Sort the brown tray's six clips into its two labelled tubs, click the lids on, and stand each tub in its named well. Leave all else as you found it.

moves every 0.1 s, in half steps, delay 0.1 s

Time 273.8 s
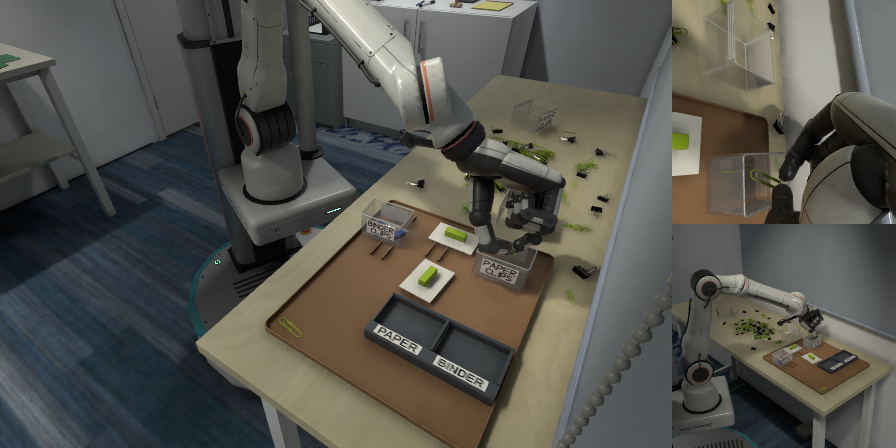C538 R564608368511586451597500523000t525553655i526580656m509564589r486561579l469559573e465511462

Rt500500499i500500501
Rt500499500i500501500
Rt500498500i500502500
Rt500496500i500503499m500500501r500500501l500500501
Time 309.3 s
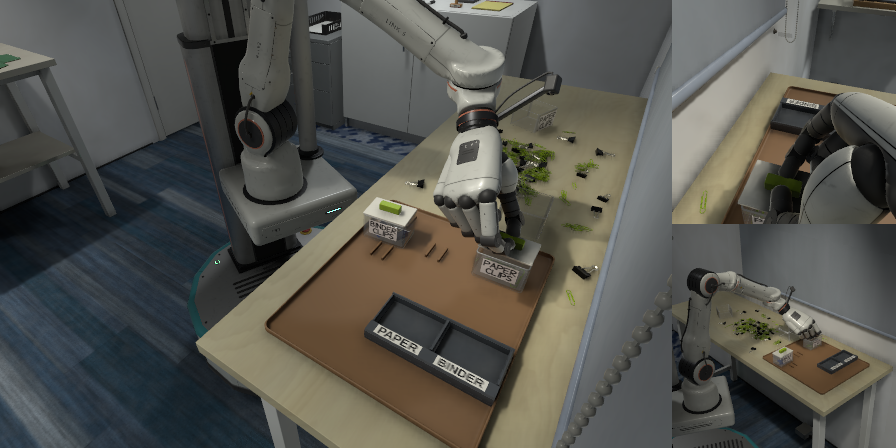C538 R564608373541586468441499420000t525551654i526581657m510564588r485561579l469560572e472511467

R497512500
R498518501
R498522501t501507498
R497528500t501508498i502492496
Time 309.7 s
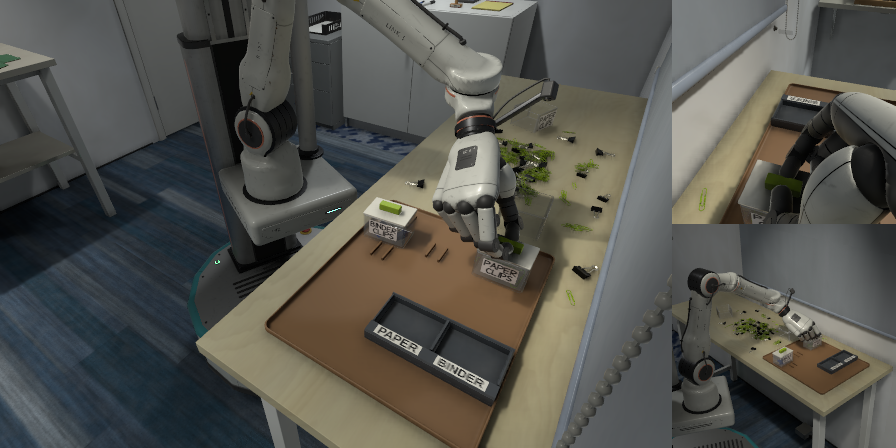C538 R564609373542585468441499419000t526551653i526581656m510564588r485561579l469560572e472511467

R497536500t500510497i502490496
R497538500t500512496i502488495
Rt500513495i502487494
R499532498t500515495i502485493
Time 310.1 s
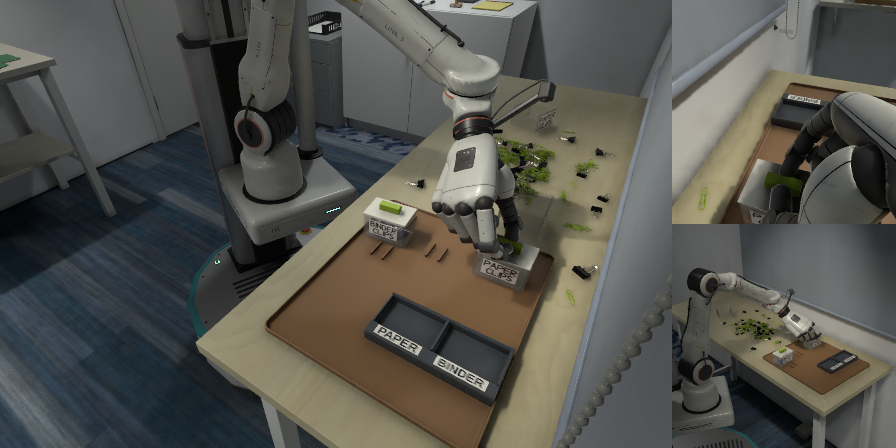C538 R564610373542585468441499419000t527551653i527581655m510564588r485561579l469560572e472511466

R499524498
R499512498
R497502500t500515494
R497500500
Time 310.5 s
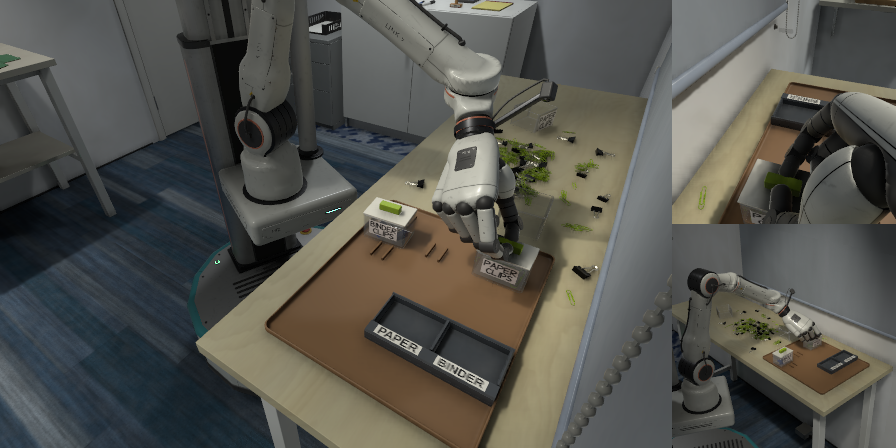C538 R564609373541585469441499419000t526551653i527581656m510564588r485561579l469560572e472511467

hold
hold
R497496500
R497488500
R496476498
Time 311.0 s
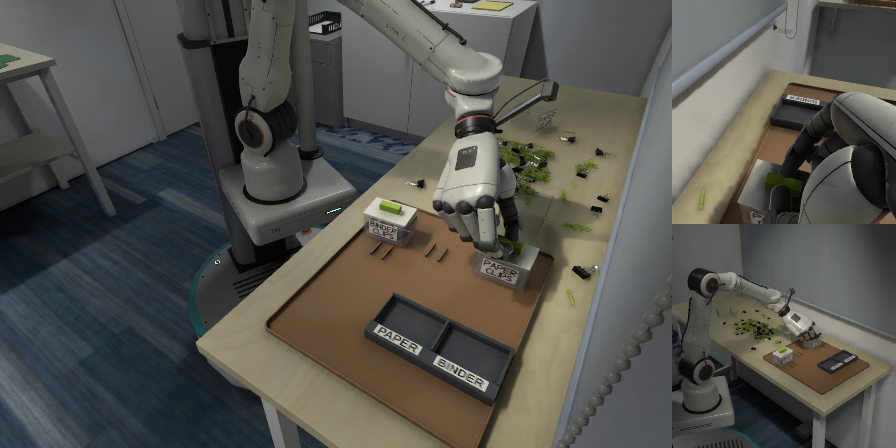C538 R564609373541586468441499420000t526551654i526581656m510564588r485561579l469560572e472511467

R492464497t501511496i502488494
R477460486t500507497i501492496
R458464473t500506498
R436474460i500493496
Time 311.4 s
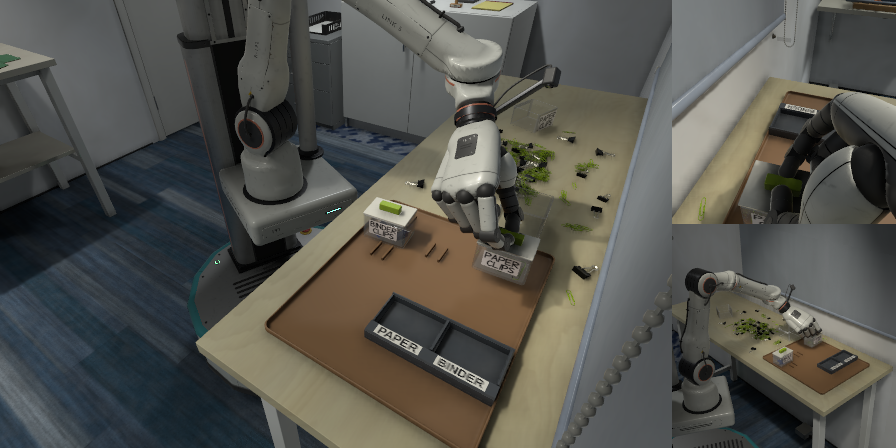C538 R561602371541585468441499419000t525551654i526581657m510564588r485561579l469560572e467510469

R421478452502500499500t501508497i501492496
R413484446502500499500t501509496i502491495
R413488446t501511495i502489494
R414494448499500498500t502513494i503487493
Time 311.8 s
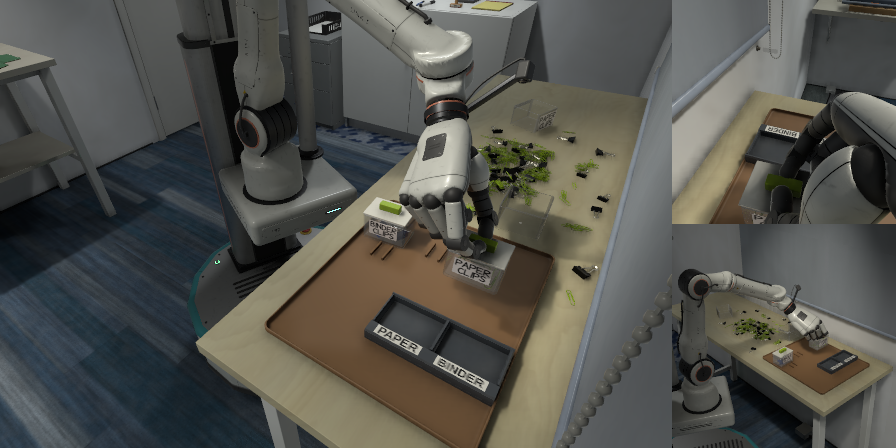C538 R544598360542585470441500419000t525551654i526581657m510564588r485561579l469560572e459509472

R414498448499500498500t502514493i503486492
R420502451t502516493i503485492
R429506459500500500500i502485491
R451512471
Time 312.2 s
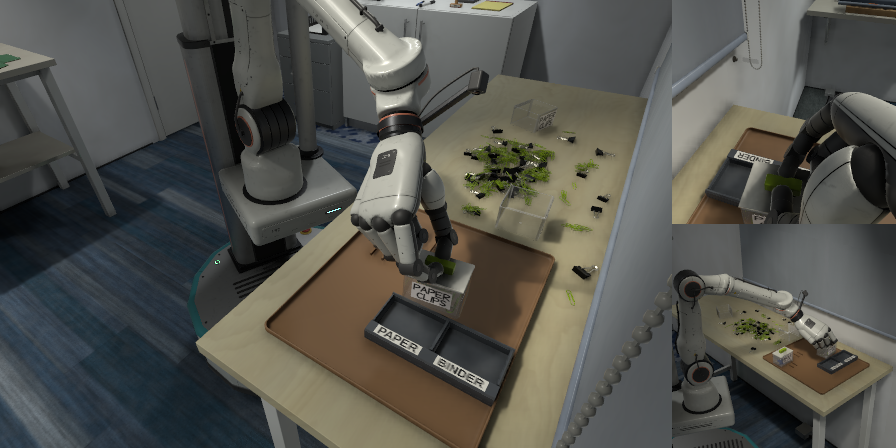C538 R527598349544585470442501418000t525551654i527581657m510564588r485561579l469560572e455508474

R470516481i502484491
R488512492
hold
Rt503513494i501486492
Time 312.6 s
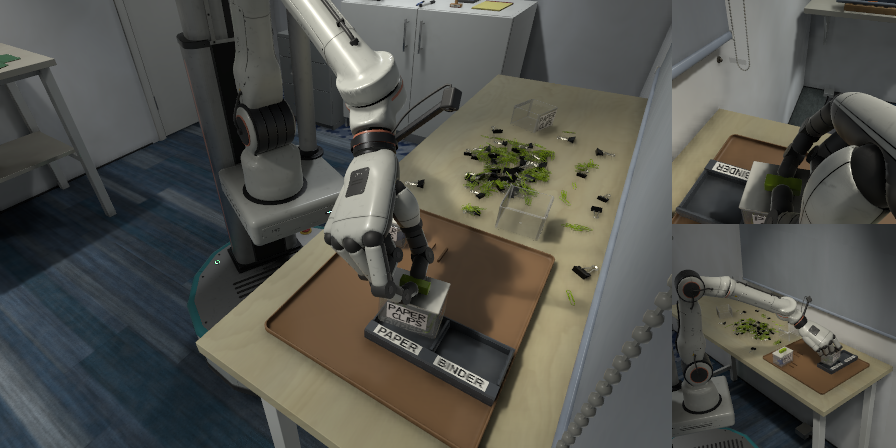C538 R521601345544585470442501418000t525552654i528581657m510564588r485561579l469560572e455509473

Rt502509496i500490494
Rt502506497i500493496
Ri500493496
hold
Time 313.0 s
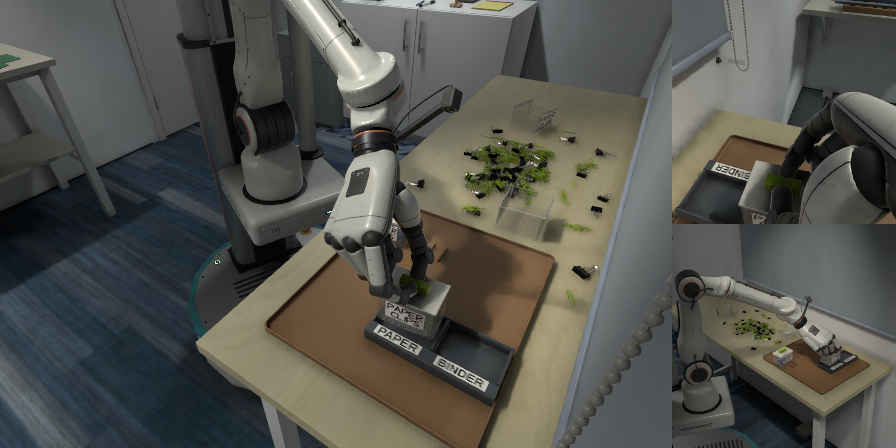C538 R521601345544585470442501418000t525551654i526581657m510564588r485561579l469560572e455509473

hold
hold
R501498502
R501496504499502498500
R500496506500502497500
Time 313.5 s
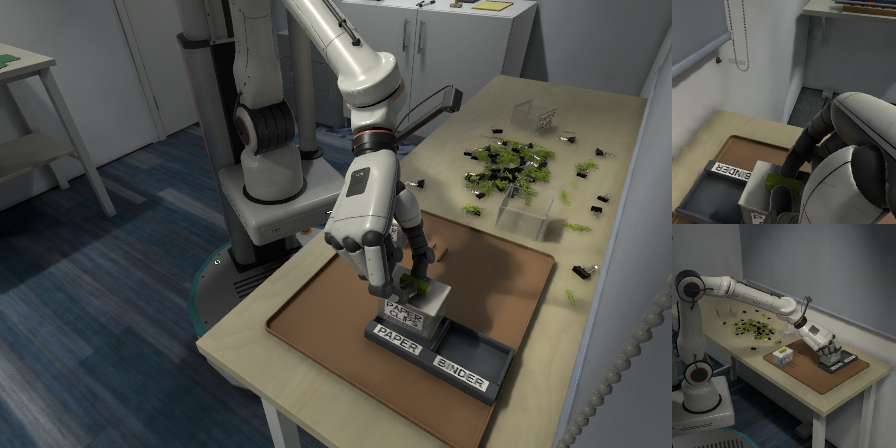C538 R522601346544585470442501419000t525551654i526581656m510564588r485561579l469560572e455509473

R498506504500502497500
R498516501500500497500
R500520500500500497500
R499516498
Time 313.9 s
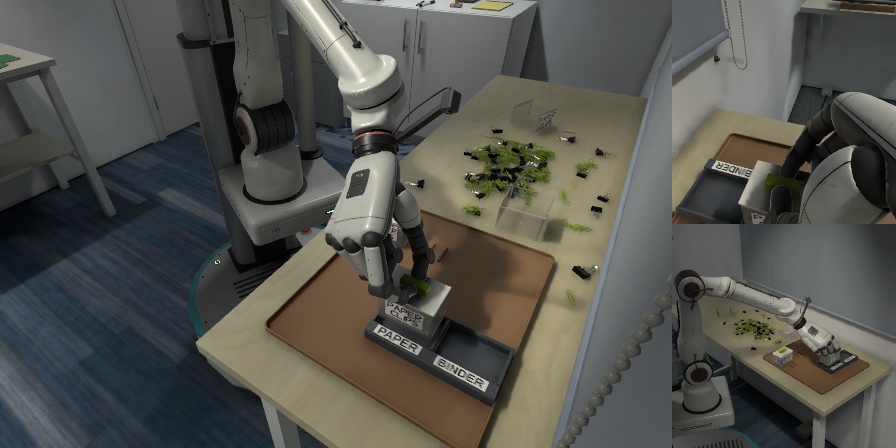C538 R522603346545584470441502419000t526551654i526581656m510564588r485561579l469560572e456509473

R497516500
R498516501
R498518501t501508497i502491496m500500501
R498518501t501510496i502489495
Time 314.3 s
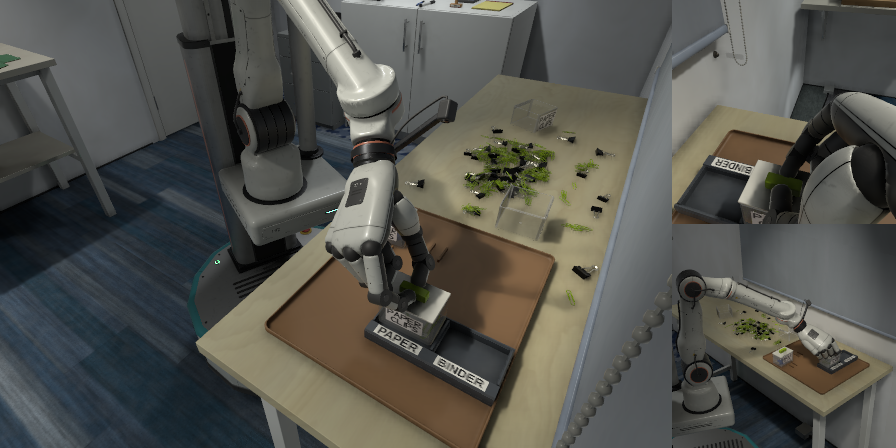C538 R522606346545584470441503419000t526551654i526581656m510564588r485561579l469560572e457509471

Rt501511495i502488494
R498500501t501511496i502489495
Rt501512495i502488494
Rt502513494i503487493
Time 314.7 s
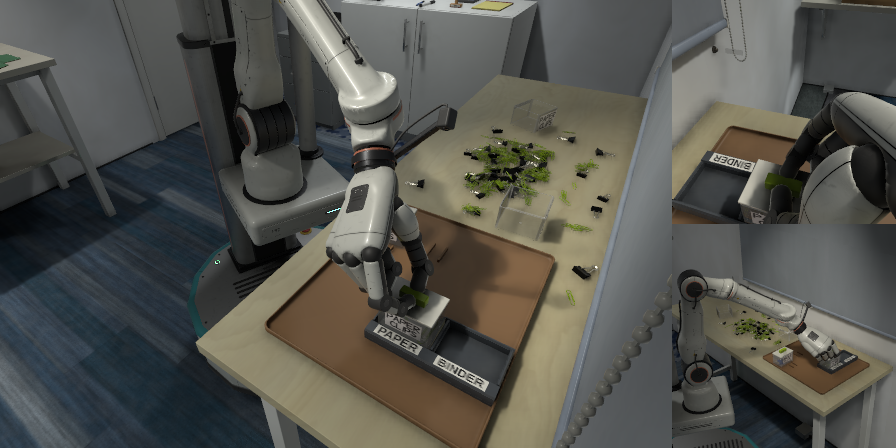C538 R522607346545584469441502419000t526551654i526581656m510564589r485561579l469560572e457509471

Rt501511496i502489495
Rt501504499i501496499
R498498501t500499500i499500500l500500501
R498498501t500499500i500502500l500500501
R498494501t500498499l501500500
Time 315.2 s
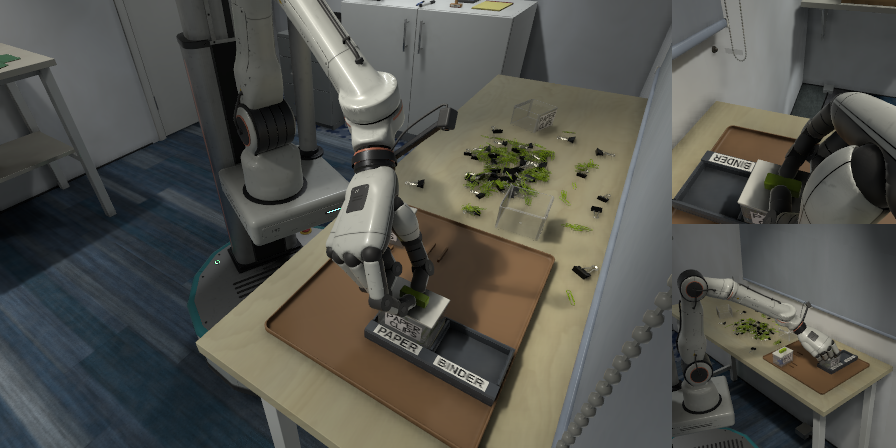C538 R522607346545584469441502419002t526549655i526581657m510564589r485561579l468560572e457509471

R498478501t500498499i500503499l501500500
R498462504500500500500t500494500i499507499m500499502r500499502l501499501
R499460523503500503500t499489501i498512500m500499508l500500504
R497472545505498509500i498511501m500497510r500497509l500498506
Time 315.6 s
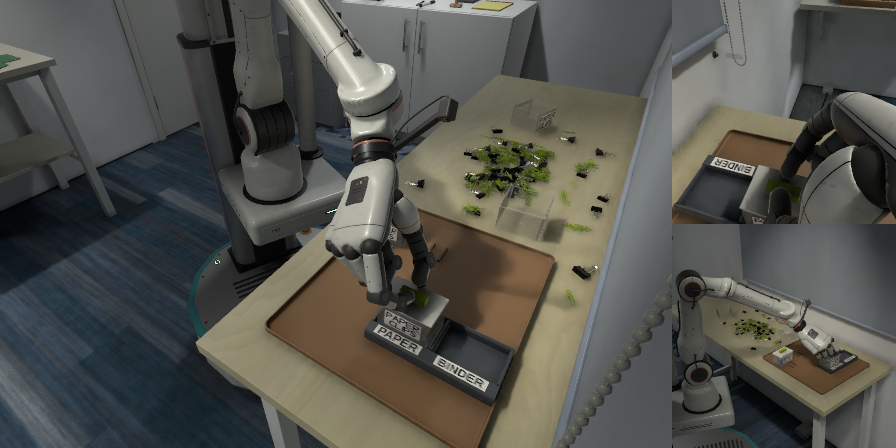C538 R522602347545584469441502419009t526545654i525587656m510563591r485560580l469559573e455508474

R494476572509496513500t499494500m499498510r500498505l501497508
R493480592512494516500t499498500m499500508r500498509
R493482604514494519500r500499507l501500502
R493486610516492521500m500501503l501500502
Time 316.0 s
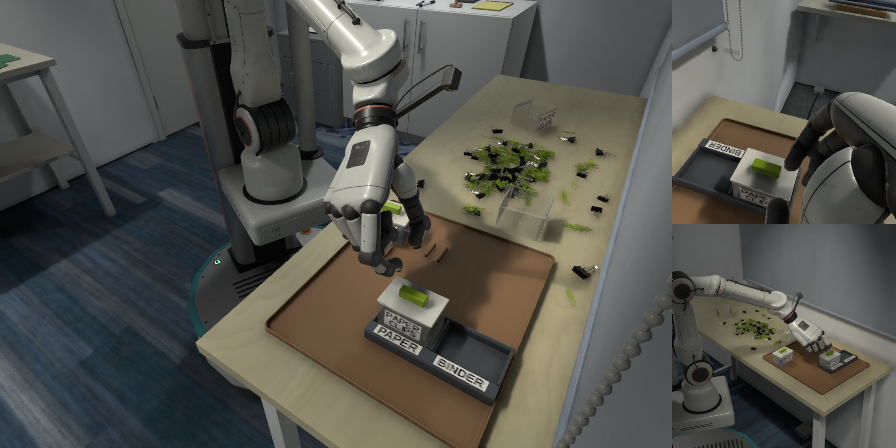C538 R520598364537590475443501418021t524537655i524596657m509561603r486557589l469556581e446509484

R494488612516492521500r500500503l501500502
R494492612517492522500l501499503
R495496606517494522500
R495500597514494519500
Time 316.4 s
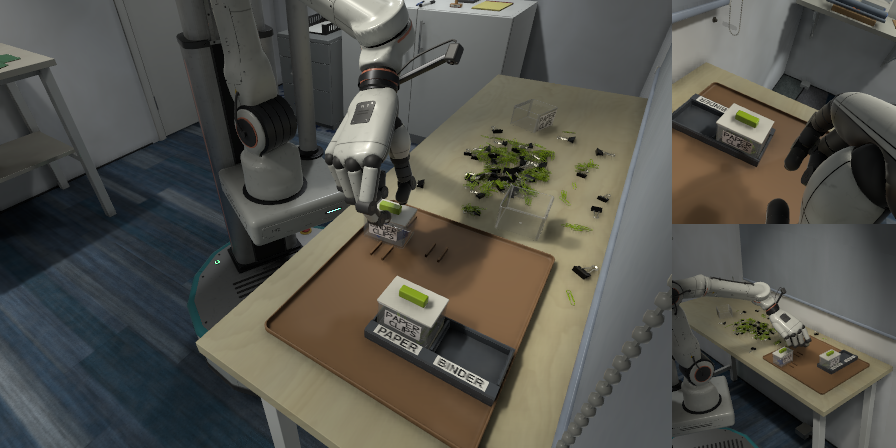C538 R518595388523596485446499416021t524537655i524596657m509562605r486557594l470556584e436511489

R497506575511494512500
R498510549508496506500
R498510525
hold
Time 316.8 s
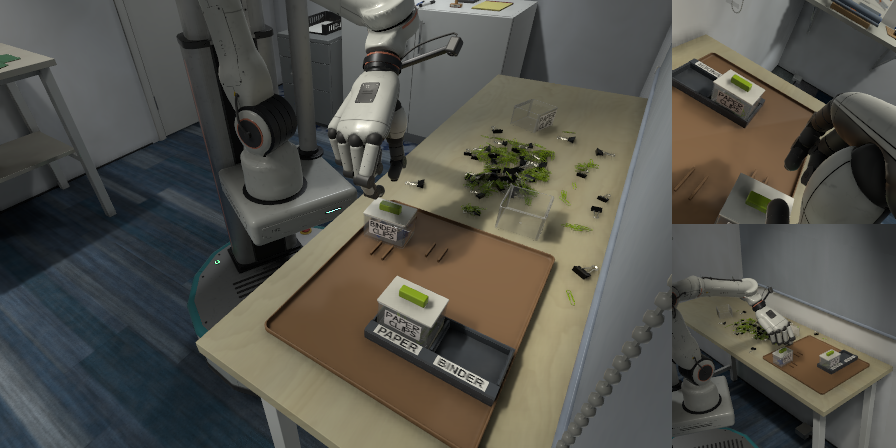C538 R517597403515598490448499414021t524537655i524596657m509562605r486557594l470556584e432512489

R500500500503500500500
hold
R499502498t500503500i500497500
R502520496t500505500i501495500
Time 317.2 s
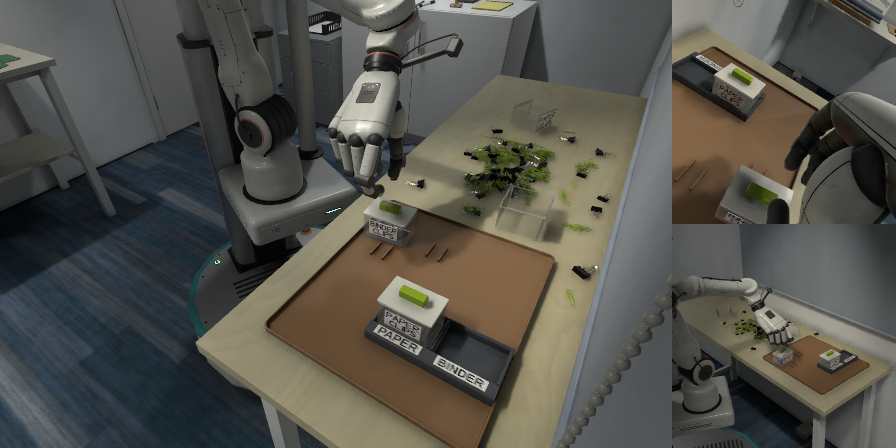C538 R517597403515598491449500414021t524537655i524596657m509562605r486557594l470556584e432512489

R505538493i501494500
R506544492t500503500i501494500
R506538495500498500500i500494500
R505532496t500502500i500494500
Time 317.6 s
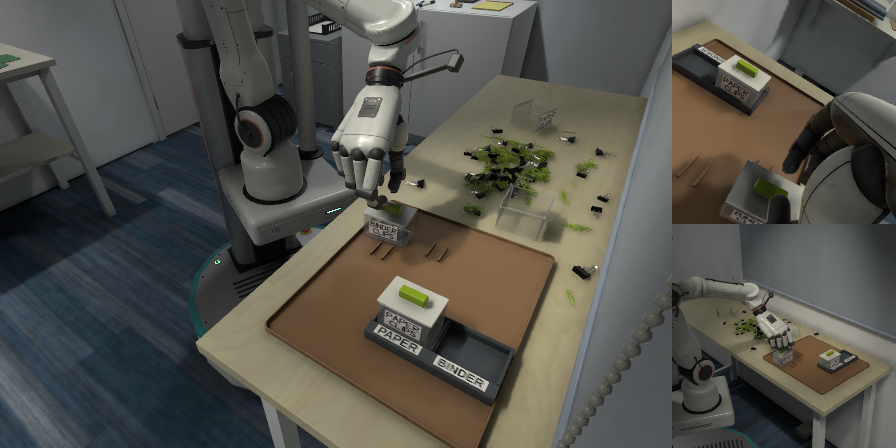C538 R518605402515599492449501414012t524542655i525589657m509562605r486557594l470556584e436510487

R502524499500500500500t500502500i500494500
R500512500t500503500i501494500
R500502500t500504500i501494499
Rt500504500i501494499
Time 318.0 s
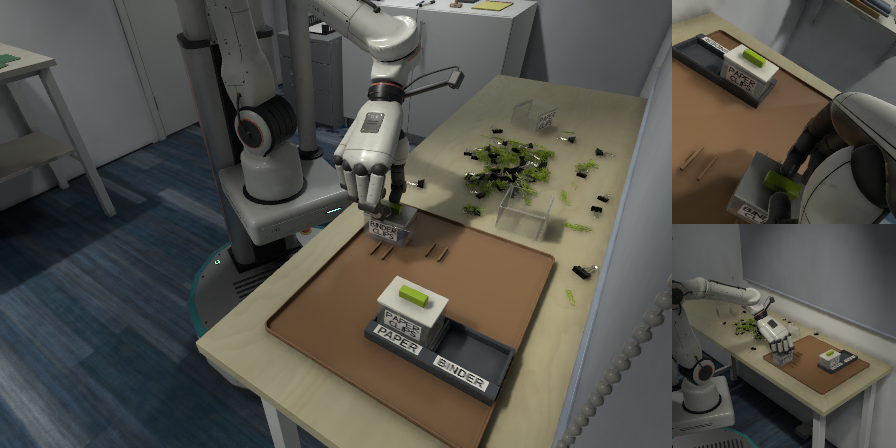C538 R519609401515599492449501414006t524545655i526583657m509562605r486557594l470556584e438510486

Rt500504500i500494500
Rt500504500i500500499
Rt501505498i501495497m500500499r500500498l500500499
Rt501511494i502489493m500500496r500500496l501501496
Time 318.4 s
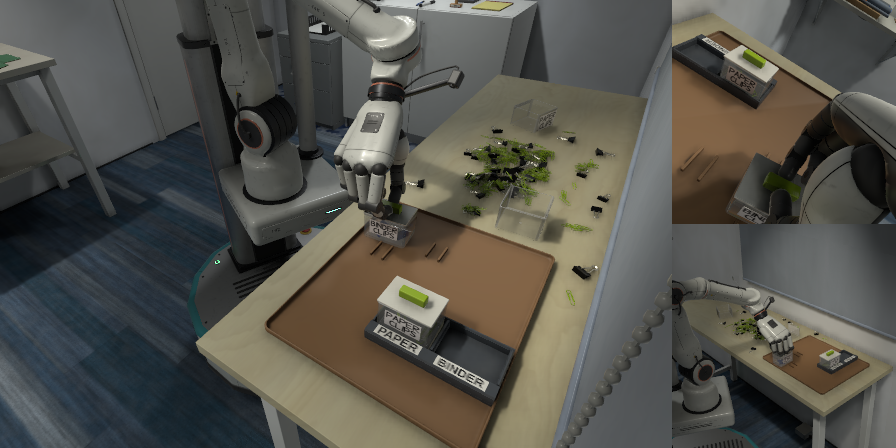C538 R519609401515599492449501414002t524548655i526580657m509562605r486557594l470556584e438510486

Rt502515492i503484491r500500496
Rt502514493m500500495r500500496l501501496
Rt502515493i503484491m500500495r500500496l501501497
Rr500501496l501501497
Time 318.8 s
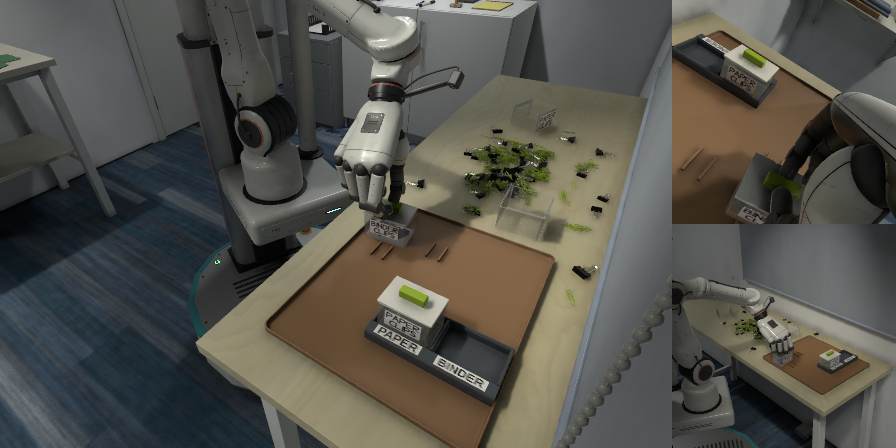C538 R519609401515599492449501414000t524549654i526579656m509562600r486557589l470557579e438510486

Rm500500496r500501496l500501497
R499496498m500500496r500501496l500501497
R500482497
R502464493m500500496r500501496l500501497
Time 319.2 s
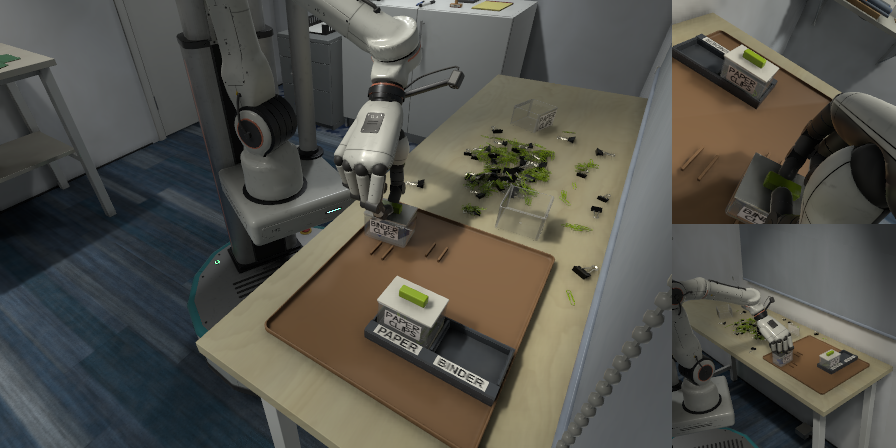C538 R519609401514599492449500414000t524549654i526579657m509562594r486558584l469558575e438510486

R507454475
R514452453500502500500m500501497r500501497l500501498
R521450433m500502498r499502498
R526450421500502500500
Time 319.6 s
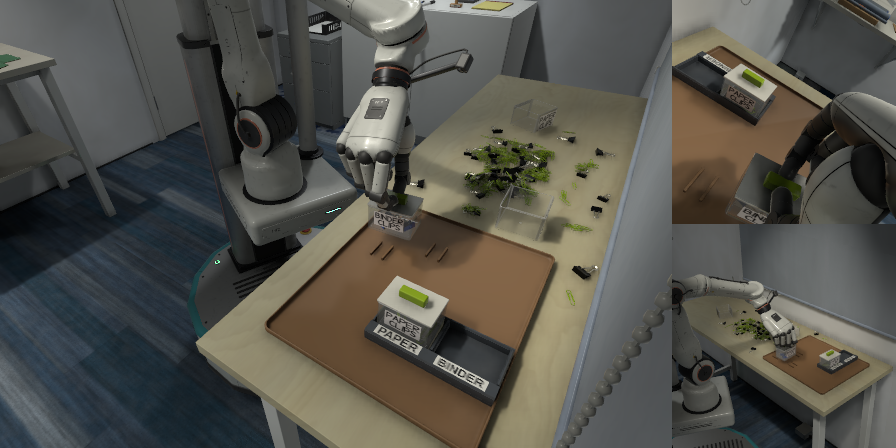C538 R521599394515599492448501414000t524549654i526579657m509563590r486559580l469559573e442509484

R528452411500504500500
R530458410
R530460407497504500500
R530466407
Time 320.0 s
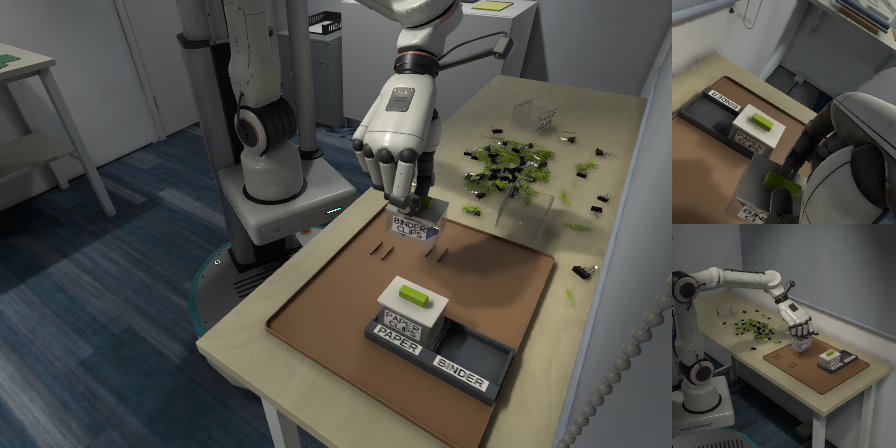C538 R528589375514599493447502415001t524549654i526579657m509564589r486560580l469560572e456508474

R532472406496504498500
R530478404
R532488403496502498500
R532500403497504500500
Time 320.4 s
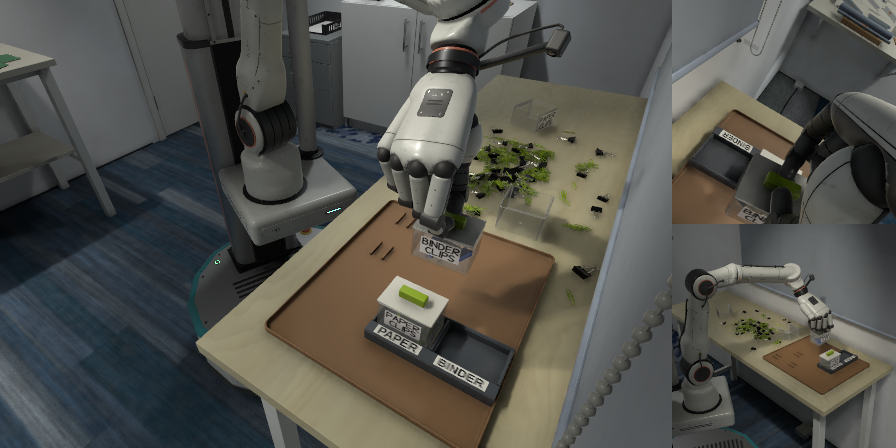C538 R535584354514599493445501417001t524549654i526579657m509564589r485560580l469560572e469512460

R531520408
R528538417496502498500
R520556437496502498500
R512566463
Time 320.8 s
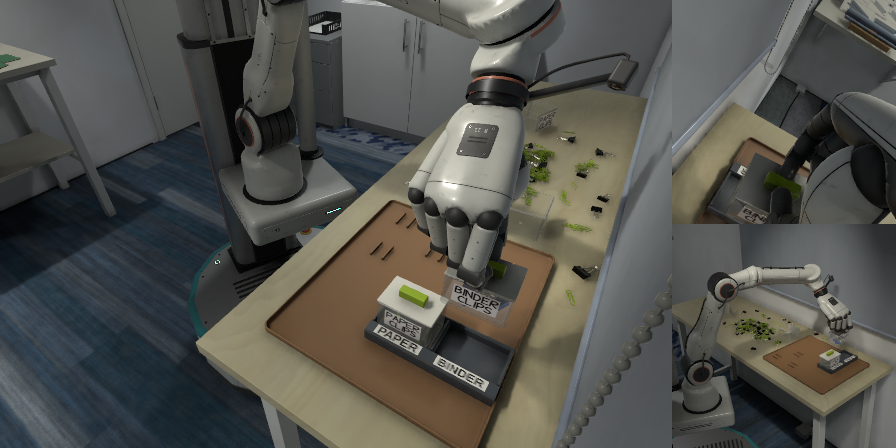C538 R541590334513599492443501418001t524549654i526579657m509564589r485560580l469560572e480519446

R507558483
R502544496497502497500
R498520501
hold
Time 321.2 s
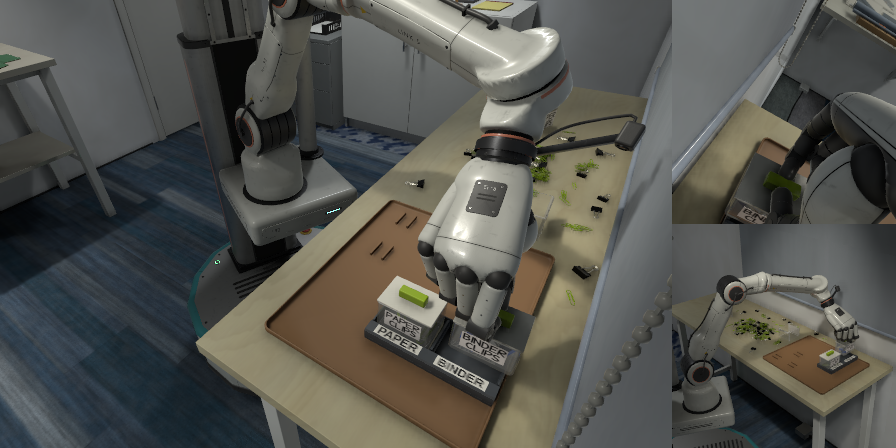C538 R542601331513599492442501419001t524549654i526579657m509564589r485560580l469560572e482521443

hold
hold
R489494509494502505500
R480492517491506508500
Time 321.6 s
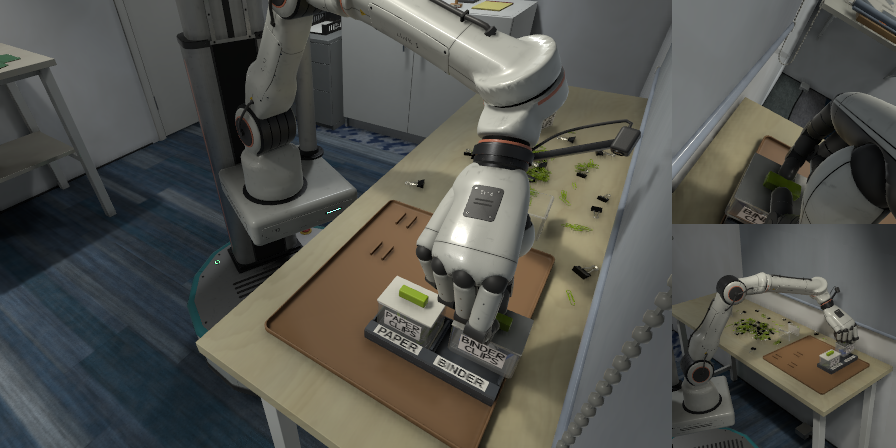C538 R542601331513599491441500419001t524549654i526579657m509564589r485560580l469560572e482520444

R485500513490506506500
R494516505494504505500
R498522501
R498518501
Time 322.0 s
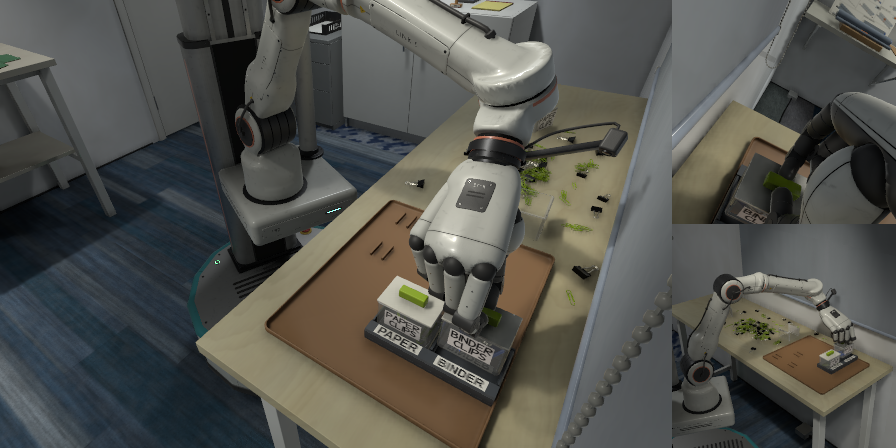C538 R540603333508599485439493421001t524549654i526579657m509564589r485560580l469560572e482520445

R497514500
R498514501
R498512501
R498508501
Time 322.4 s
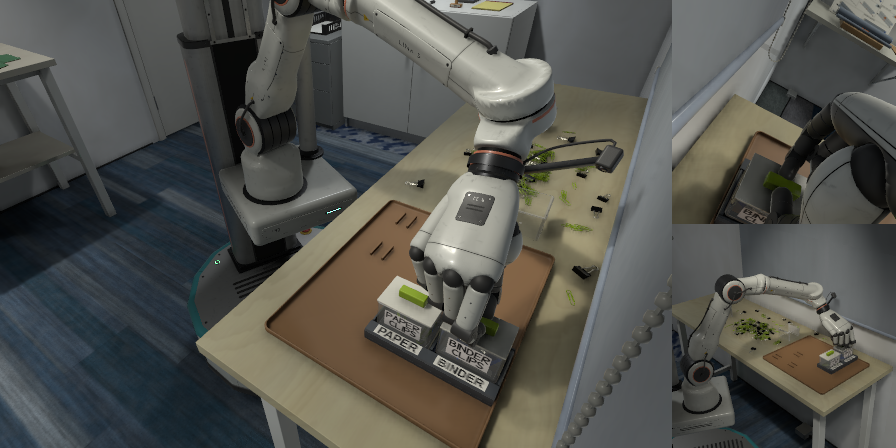C538 R540607333508599485439493421001t524549654i526579657m509564589r485560580l469560572e483520445

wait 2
Rt501511495i502487493
R498496501t501504499i501495498
Rt500499500i500501500
R497494500t500499500
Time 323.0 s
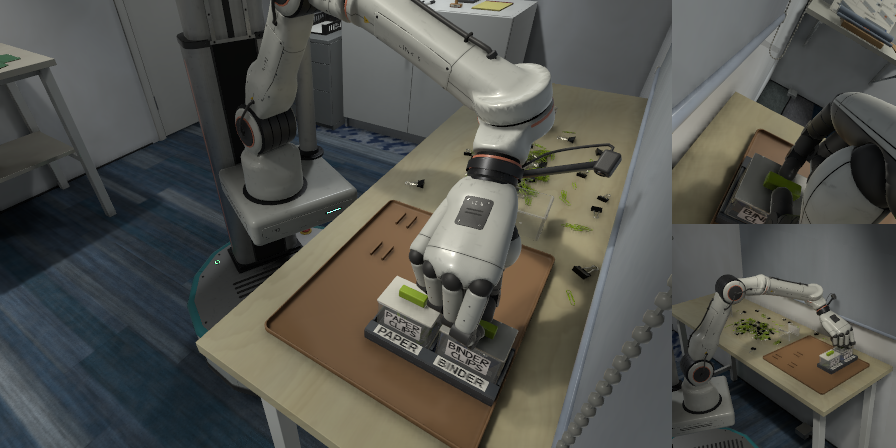C538 R540607333508599485439493421002t524549654i526580657m509564589r485560580l469560572e483520445

R497478500t500498500i500502500
R495460504t500498499i500502499
R489454518t500494500i499507499m500499502r500499502l500499502
R479458534t500489501i499513499m500499508r501496504l500500504
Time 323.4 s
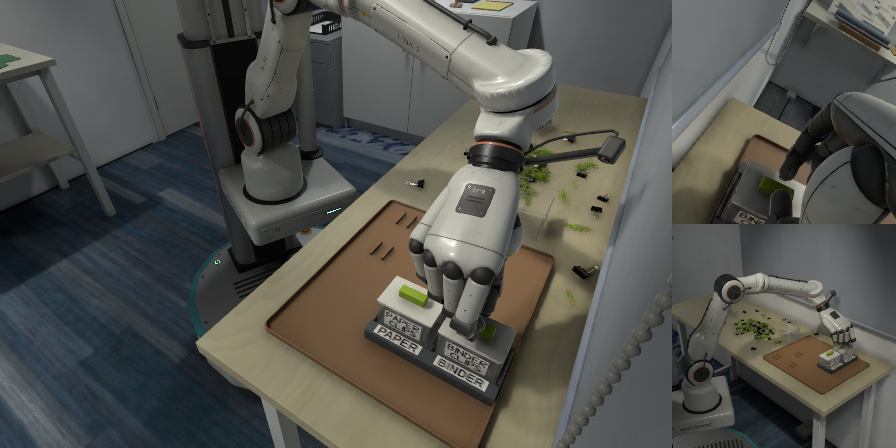C538 R539601334508599485439493421007t524545654i526583656m509564590r486560580l469559573e481519447

R464460556t499485503i498516500m500497511r500498508l500498505
R451458572t496485511i497517507m500498510r500499506l501497508
R448458580t495490512i498510508m500500507r500500504
R450460579t498495507i498506508m499501505r500500503l501500503
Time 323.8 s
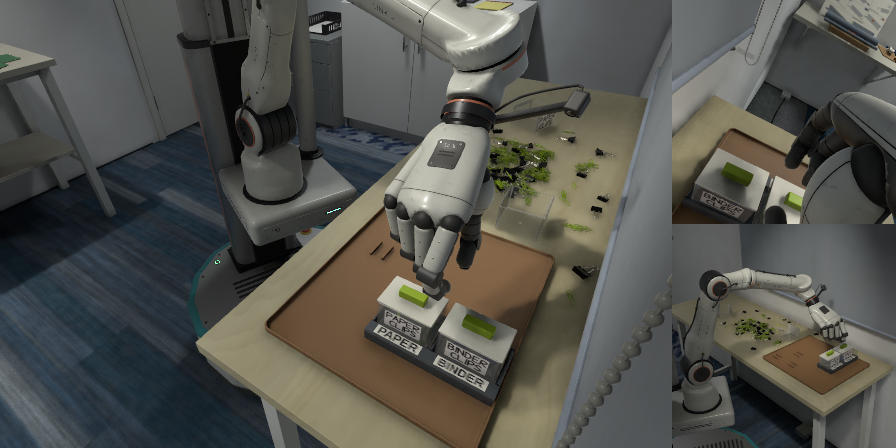C538 R530592348509598484439492421034t521527664i522604662m509561602r486557588l469556581e469512460

R459468563t500499501i499503505r500500503l501500502
R472478544r500500503l501500502
R486490523r500500503
Rt501499500r500500503l500499502
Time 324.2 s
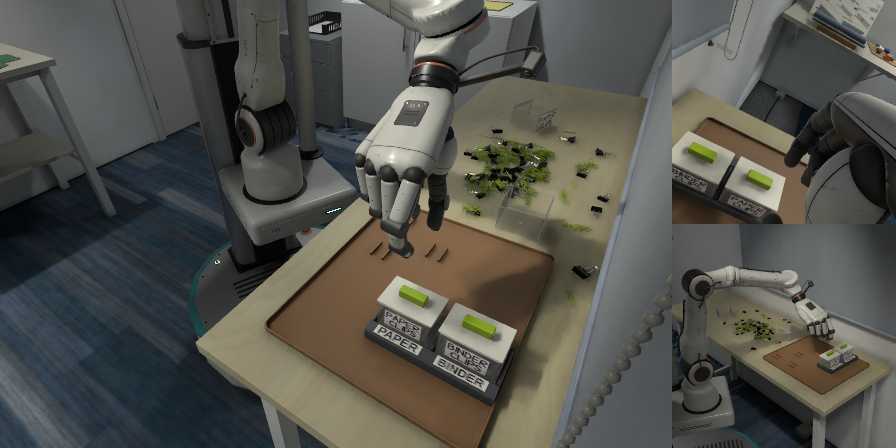C538 R524587358509598484439492421037t521526666i521607667m508562605r486557592l470556584e461509469

hold
hold
hold
hold
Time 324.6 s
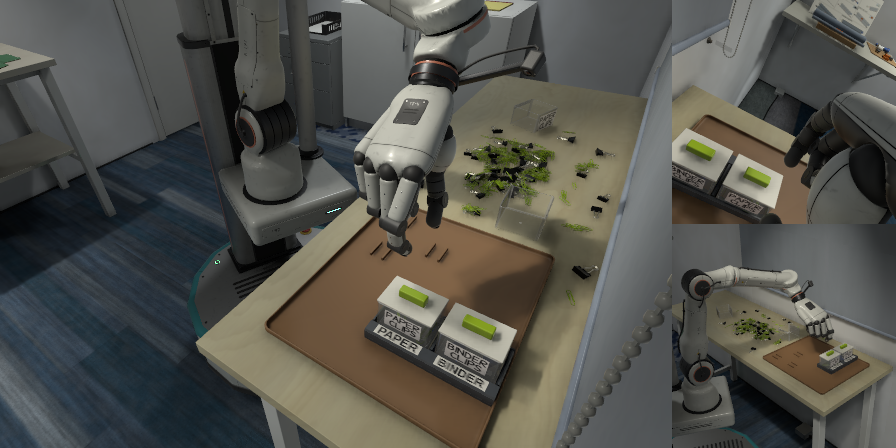C538 R524587358508599485439493421038t522526666i521607667m508562605r486557594l469555585e462509468

hold
hold
hold
hold
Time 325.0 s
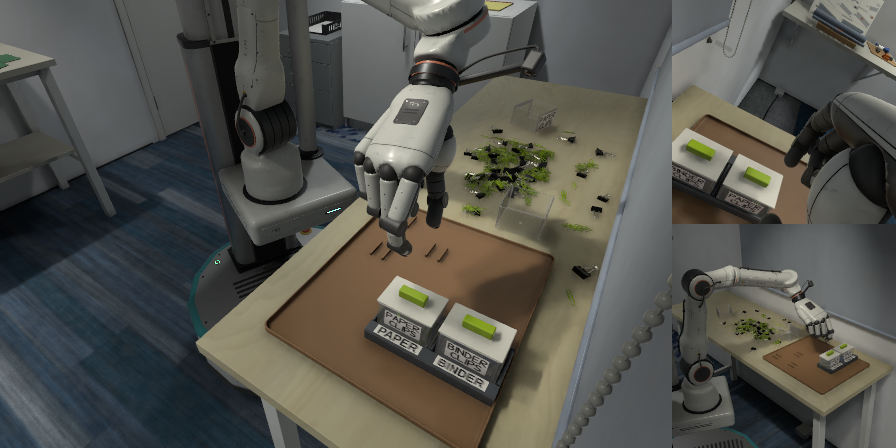C538 R524587358508599485439493421038t522526666i521607667m508562605r486557594l469555585e462509468

hold
hold
hold
hold
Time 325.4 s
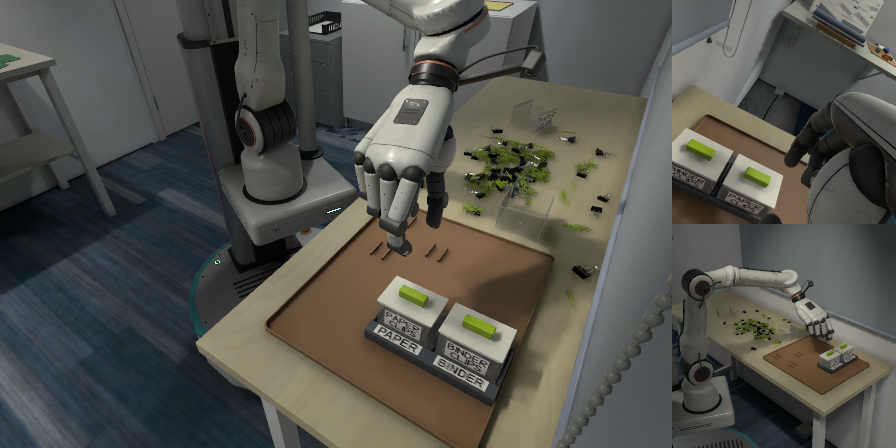C538 R524587358508599485439493421038t522526666i521607667m508562605r486557594l469555585e462509468

done
